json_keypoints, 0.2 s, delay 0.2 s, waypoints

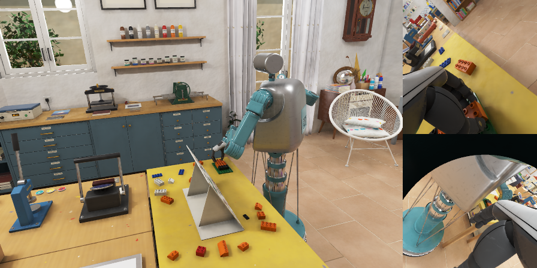R 101 -399 290, 1 0 -100, 0 100 0, 96, tips 15 -12 123, 21 106 124, 4 106 125. L 343 200 27, -1 1 -100, -73 -69 0, 25, tips 15 -25 124, 21 -66 125, 4 -66 124. Base. Camera -359 1590 756, 48 -81 -33, -87 -50 -5
{"right": {"points": [100.6, -399.0, 410.3, 101.5, -457.0, 290.3, 101.4, -341.0, 290.3], "thumb": [15.1, -12.0, 123.1], "index": [21.2, 105.7, 124.2], "middle": [4.1, 106.2, 125.3]}, "left": {"points": [344.1, 198.9, 147.4, 326.2, 184.8, 27.4, 359.3, 216.0, 27.4], "thumb": [15.5, -25.5, 124.0], "index": [21.2, -65.9, 124.9], "middle": [3.7, -66.0, 124.1]}, "base": [0.0, 0.0, 0.000]}

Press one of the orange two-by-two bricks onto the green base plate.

{"right": {"points": [101.5, -398.4, 410.8, 102.3, -456.4, 290.8, 102.2, -340.4, 290.8], "thumb": [15.0, -11.9, 123.1], "index": [21.2, 105.6, 124.3]}, "left": {"points": [343.3, 198.9, 136.4, 330.1, 190.0, 16.5, 352.3, 210.9, 16.4], "thumb": [18.7, -52.4, 115.2], "index": [20.2, -50.8, 120.1], "middle": [4.3, -56.9, 121.1]}, "base": [0.1, 0.1, 0.000]}
